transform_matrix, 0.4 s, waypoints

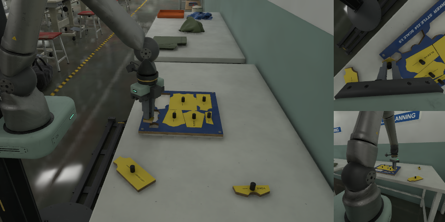R 468 7 76, 0 -1 -100, 60 80 -1, 12. Base. Camera 585 -787 541, -6 87 -49, 100 7 0
matrix: -0.799 0.602 -0.005 0.468 0.602 0.799 -0.010 0.007 -0.002 -0.011 -1.000 0.076; gripper: 0.012
base: 0.000 0.000 0.000

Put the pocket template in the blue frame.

matrix: -0.890 0.456 -0.001 0.481 0.456 0.890 -0.003 0.029 0.000 -0.003 -1.000 0.061; gripper: 0.000
